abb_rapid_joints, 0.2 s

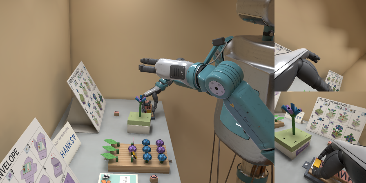R joints -19 33 53 82 78 -73 -28, 272 -575 51, 13 42 -90, 96 -28 0, 19, tips 15 23 124, 15 71 125, 7 43 73. L joints 53 39 -15 105 99 -60 61, 496 131 498, -19 -97 -13, -98 19 1, 96, tips 15 12 123, 21 -106 124, 4 -106 125. Torso joints 378. Base. Camera 825 931 705, -29 -90 -32, -96 29 4
T_ROB_R: MoveAbsJ [-18.9,32.7,52.7,82.0,78.0,-72.6,-27.9], vmax, fine, tool0;
T_ROB_R: g_MoveTo 19.0;
T_ROB_R: Set_thumb [14.6,23.3,124.1];
T_ROB_R: Set_index [15.2,71.1,125.4];
T_ROB_R: Set_middle [6.6,43.5,73.3];
T_ROB_L: MoveAbsJ [52.6,39.2,-15.1,104.9,98.5,-60.1,60.7], vmax, fine, tool0;
T_ROB_L: g_MoveTo 96.0;
T_ROB_L: Set_thumb [15.1,11.9,123.1];
T_ROB_L: Set_index [21.2,-105.6,124.3];
T_ROB_L: Set_middle [4.1,-106.2,125.3];
Set_torso [377.6];
Set_base [0.0,0.0,0.0];

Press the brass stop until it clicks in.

T_ROB_R: MoveAbsJ [-19.2,32.9,53.1,83.0,78.1,-73.1,-27.0], vmax, fine, tool0;
T_ROB_R: g_MoveTo 25.6;
T_ROB_R: Set_thumb [15.6,19.0,124.1];
T_ROB_R: Set_index [15.2,74.5,125.4];
T_ROB_R: Set_middle [6.6,43.3,74.1];
Set_base [0.0,-0.1,0.0];
